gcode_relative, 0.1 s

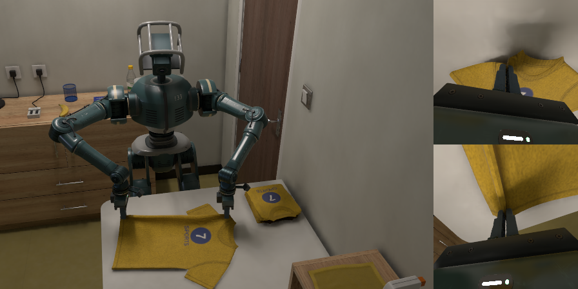R 432 -233 838, 0 0 -100, 98 -21 0, 5. L 520 199 838, 0 1 -100, 98 -20 -1, 4. Base. Camera 1935 -244 2077, -83 23 -51, 24 97 3

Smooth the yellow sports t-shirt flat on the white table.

T1 G91 G1 X-0.3 Y0.2 Z0.3 A0.0 B0.0 C0.0 S6.8
T2 G91 G1 X0.0 Y0.0 Z0.0 A0.0 B0.0 C0.0 S0.1
